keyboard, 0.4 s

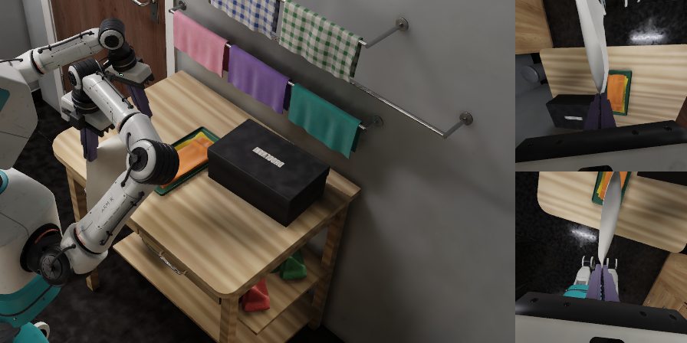R -341 1167 1233, -7 100 5, 82 9 -57, 3. L -224 1169 1408, 26 96 2, -78 20 59, 2. Base. Camera 1480, 5 70 72, 100 -7 0

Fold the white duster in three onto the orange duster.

R> z3 L> x2 B 0 0 10.0
